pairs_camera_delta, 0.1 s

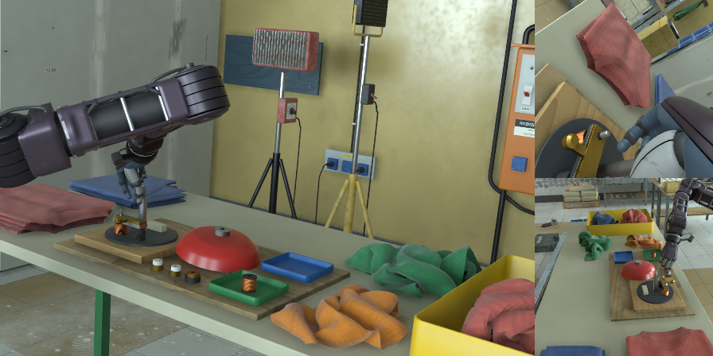R -289 40 1542, 10 92 38, -64 -23 73, 16, tips 12 19 105, 13 60 105, 5 37 62, -9 34 55, -18 33 50. Base. Camera 505, 7 -98 -20

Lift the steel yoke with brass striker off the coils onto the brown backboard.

position x=-9 y=-8 z=+14 rotation rx=+0.1 ry=-12.3 rz=-1.1 grip=+1 thumb thumb_x=+0 thumb_y=+0 thumb_z=+0 index index_x=+0 index_y=+0 index_z=+0 middle middle_x=+0 middle_y=+0 middle_z=+0 ring ring_x=+0 ring_y=+0 ring_z=+0 little little_x=+0 little_y=+0 little_z=+0 | base forward=+0 left=+0 turn_left=+0.0
